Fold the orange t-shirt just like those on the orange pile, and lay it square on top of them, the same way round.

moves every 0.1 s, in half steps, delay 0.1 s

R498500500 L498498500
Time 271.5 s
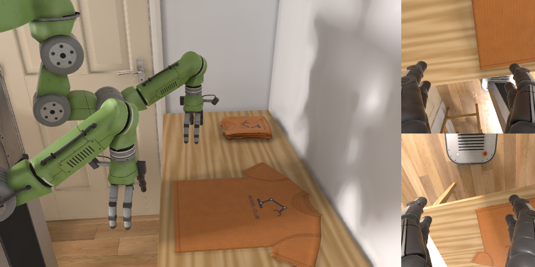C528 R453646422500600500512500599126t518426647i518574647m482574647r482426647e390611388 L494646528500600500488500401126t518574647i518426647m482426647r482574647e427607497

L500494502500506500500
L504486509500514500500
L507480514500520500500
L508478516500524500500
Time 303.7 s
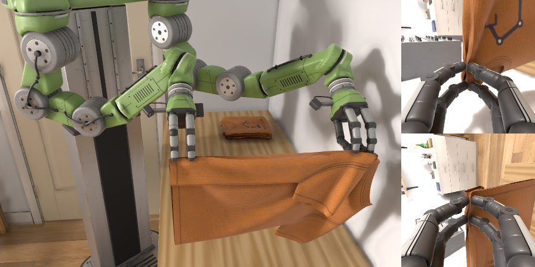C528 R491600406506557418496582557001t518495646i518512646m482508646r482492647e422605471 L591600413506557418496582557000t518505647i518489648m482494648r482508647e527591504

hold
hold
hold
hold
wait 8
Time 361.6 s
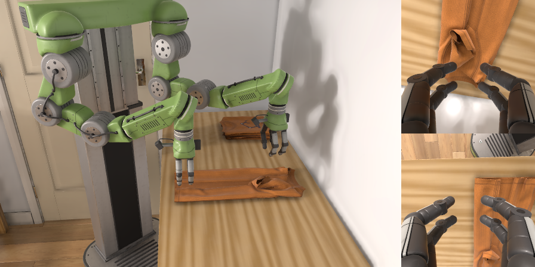C528 R487663478500600500492500600041t518472647i518528646m482528646r482472646e417628495 L566658512500600501470499595036t518526647i518474647m482474647r482526647e501618548

L488514497500478500500e496518499
L489516495500476500500e496514499
L489518495500476500500
L489520495500476500500
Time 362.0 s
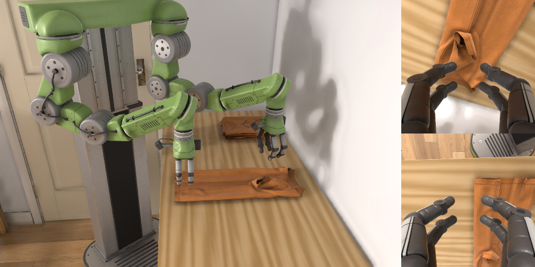C528 R487663478500600500492500600041t518472647i518528646m482528646r482472646e417626496 L564661511500600500456500590036t518526647i518474647m482474647r482526647e500621549

L489522495500476500500
L489524495500476500500
L490524498498476500500
L490526498498476500500
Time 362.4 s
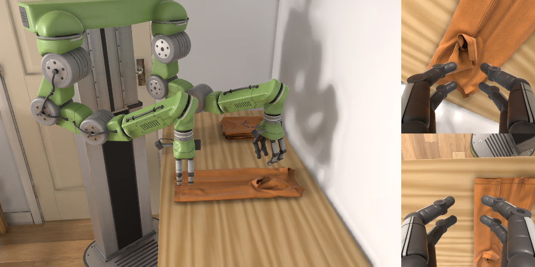C528 R487663478500600500492500600041t518472647i518528646m482528646r482472646e417626496 L562666510500600501440500580036t518526647i518474647m482474647r482526647e498622549

L490526498500478500500
L491526496500478500500
L493528496500478500500
L490534498498480500500
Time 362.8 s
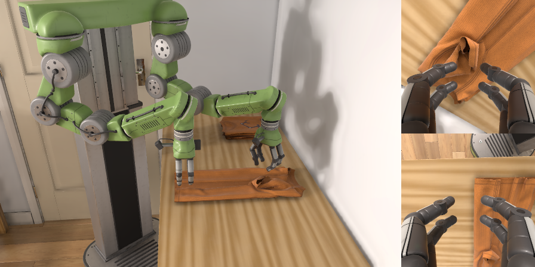C528 R487663478500600500492500600041t518472647i518528646m482528646r482472646e417626496 L560672509500600500428500569036t518526647i518474647m482474647r482526647e497625550

L492540498498482500500
L494542499500484500500
L496544499500488500500
L496544499
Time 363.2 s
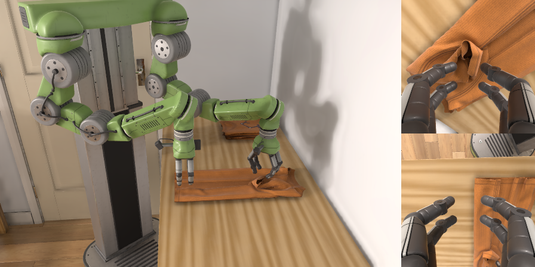C528 R487663478500600500492500600041t518472647i518528646m482528646r482472646e417626496 L559681509499600500418499557036t518526647i518474647m482474647r482526647e495629550

L498540500
L498524500
L498506501
hold
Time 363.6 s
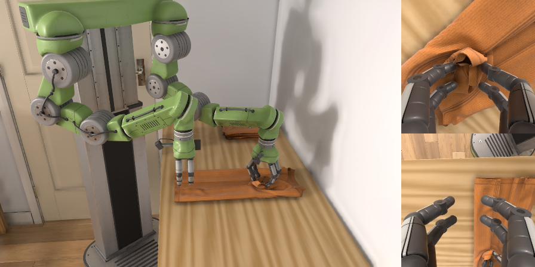C528 R487663478500600500492500600041t518472647i518528646m482528646r482472646e417626496 L559688509499600500417499556036t518526647i518474647m482474647r482526647e495631550

hold
hold
L498500501500498498500t500499500i500501500m500501500r500499500
L498502500t500494500i500505500m500505500r500495500
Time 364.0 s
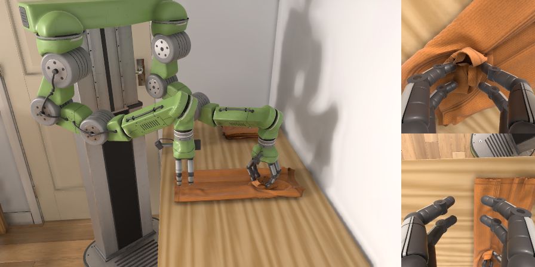C528 R487663478500600500492500600041t518472647i518528646m482528646r482472646e417626496 L559688509500600500417500556036t518526647i518474647m482474647r482526647e495631550

L498506500
L498506500t500494500i500505500m500505500r500495500
L498504501t500494500i500506500m500505500r500495500
Lt500495500m500505500r500495500
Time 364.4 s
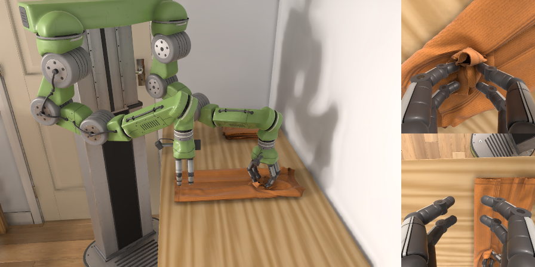C528 R487663478500600500492500600041t518472647i518528646m482528646r482472646e417626496 L559690508500600500417500556023t518519647i518480647m482479647r482521647e494632551

Lt500495500i500506500m500505500r500495500
Lt500494500i500506500m500505500r500495500
Lt500495500i500506500m500506500r500495500
Lt500494500i500506500m500506500r500495500
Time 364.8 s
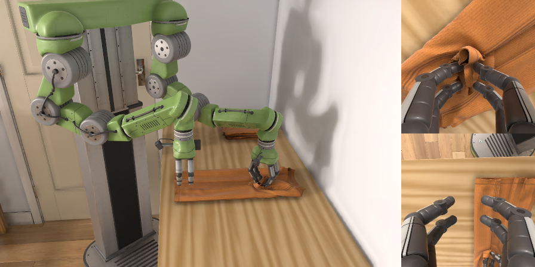C528 R487663478500600500492500600041t518472647i518528646m482528646r482472646e417626496 L559690509500600500417500556012t518513647i518485647m482484647r482516647e494632551

Lt500494500i500506500m500506500r500495500
Lt500494500i500506500m500506500r500495500
Lt500494500i500506500m500506500r500495500
Lt500494499i500507499m500506499r500494499
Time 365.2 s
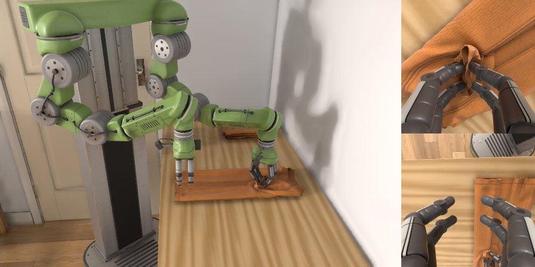C528 R487663478500600500492500600041t518472647i518528646m482528646r482472646e417626496 L559690509500600500417500556001t518507647i518490648m482491647r482510647e494632551

Lt500493499i500508499m500507499r500494500
Lt500497498i500504498m500508499r500493499
Lt500497498r500492499
Lt500490496i500514494m500512495r500488495
Lt500479490i500529485m500527484r500473485
Lt500470482i500541473m500539471r500460472
Lt500467478i500545468m500543467r500457468
Lm500542468
Lr500458469
hold
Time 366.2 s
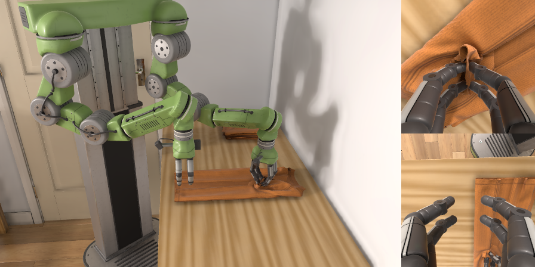C528 R487663478500600500492500600041t518472647i518528646m482528646r482472646e417626496 L559689509500600500417500556000t519506648i518492648m482492648r482508648e494632551

hold
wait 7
L498494501497502495500
L497488503492504490500
L497482505491506487500
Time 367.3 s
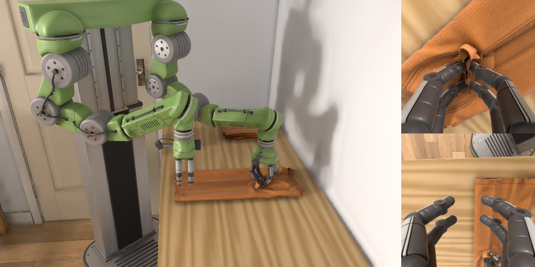C528 R487663478500600500492500600041t518472647i518528646m482528646r482472646e417626496 L559689509501600499417502556000t519506648i518492648m482492648r482508648e493632551

L497484505491508485500
L498484508488508483500
L498486508487508485500i500542469
L496488507487508485500t499469479
